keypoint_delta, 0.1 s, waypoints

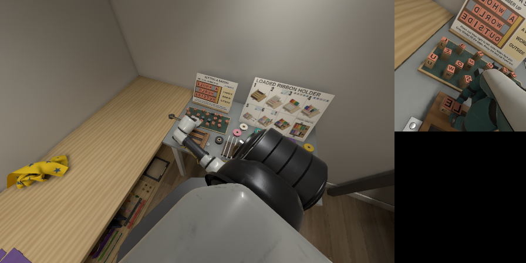R -43 697 505, -13 99 6, 41 0 91, 6, tips 16 31 124, 16 61 125, 7 45 63, -10 43 56, -22 42 51. Base. Head -44 55. Camera 737, 0 82 57, 100 0 0

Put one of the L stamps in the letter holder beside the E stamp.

R500500500498500496502500504t500497500i500503500m500500500r500500500l500500500 B501500501 E501500
